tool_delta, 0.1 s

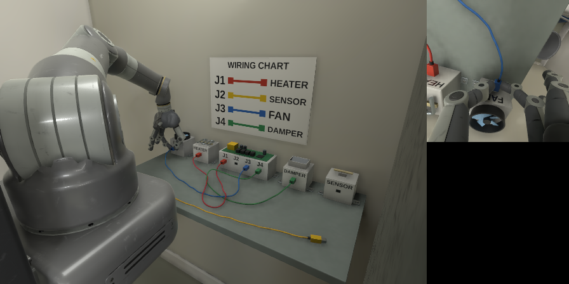R -196 410 1055, 9 99 13, -93 4 36, 9, tips 0 -18 175, 30 100 175, 0 14 176, -30 103 173. Base. Camera 467, -1 35 94, 100 2 0

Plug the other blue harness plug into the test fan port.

R487497503500499500491t500525487i500500500m500464480r500505496 B500500500
